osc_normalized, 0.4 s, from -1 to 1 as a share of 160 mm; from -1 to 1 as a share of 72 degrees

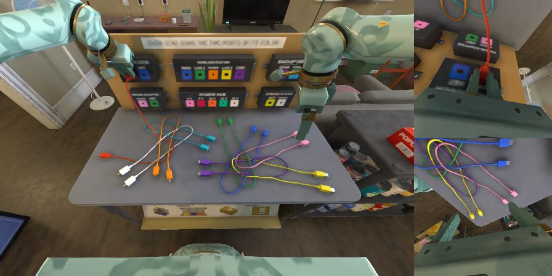R 457 -276 179, -8 -19 -98, 93 -35 -1, 110. L 671 291 212, 51 1 -86, -1 100 1, 16. Base. Head 0 51. Camera 153 0 479, 63 0 -78, 0 -100 0

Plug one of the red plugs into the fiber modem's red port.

[0.000, 0.000, 0.000, 0.000, 0.000, 0.000, -1.00, 0.003, -0.005, -0.006, 0.001, -0.003, 0.000, 0.38, -0.003, 0.000, 0.001, 0.000, 0.000]
